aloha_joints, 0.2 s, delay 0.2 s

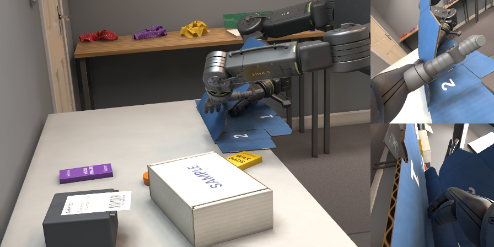R joints 79 36 -119 128 -20 -70 68, 478 -35 810, 74 -8 -67, 47 76 44, 0, tips 11 40 101, 16 49 105, 3 49 105, -10 50 102, -23 51 92. L joints 87 43 -97 74 131 -71 -63, 534 172 847, -20 -4 -98, -4 100 -3, 81, tips 103 -2 27, 25 -127 72, 4 -129 85, -15 -122 81, -32 -103 71. Torso joints 614. Base. Camera 809 1506 1270, -11 -95 -29, -99 14 -7
[1.525, 0.747, -1.692, 1.285, 2.281, -1.242, -1.103, 1.00, 0.103, -0.002, 0.027, 0.025, -0.127, 0.072, 0.004, -0.129, 0.085, -0.015, -0.122, 0.081, -0.032, -0.103, 0.071, 1.381, 0.635, -2.070, 2.227, -0.355, -1.230, 1.195, 0.00, 0.011, 0.040, 0.101, 0.016, 0.049, 0.105, 0.003, 0.049, 0.105, -0.010, 0.050, 0.102, -0.023, 0.051, 0.092, 0.614, 0.000, 0.000, 0.000]

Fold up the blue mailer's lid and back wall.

[1.609, 0.846, -1.621, 1.297, 2.323, -1.243, -1.089, 1.00, 0.103, -0.001, 0.026, 0.018, -0.119, 0.084, 0.004, -0.129, 0.085, -0.015, -0.122, 0.082, -0.033, -0.104, 0.071, 1.377, 0.630, -2.075, 2.208, -0.345, -1.217, 1.196, 0.06, 0.012, 0.031, 0.104, 0.018, 0.047, 0.105, 0.003, 0.048, 0.105, -0.010, 0.050, 0.102, -0.023, 0.051, 0.092, 0.614, 0.000, 0.000, 0.000]
